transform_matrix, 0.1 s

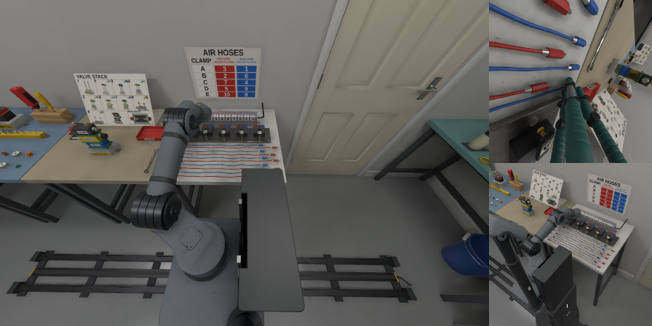R 357 -571 871, 70 -1 -71, 36 86 35, 21. Base. Head -89 52. Camera -60 95 1542, 1 -62 -79, -100 -1 0
matrix: -0.609 0.365 0.705 0.357 0.503 0.864 -0.014 -0.571 -0.614 0.346 -0.709 0.871; gripper: 0.021
base: 0.000 0.000 0.000
head: -1.560 0.908

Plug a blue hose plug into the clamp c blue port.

matrix: -0.609 0.365 0.705 0.357 0.502 0.864 -0.013 -0.572 -0.614 0.346 -0.709 0.868; gripper: 0.000
head: -1.559 0.908
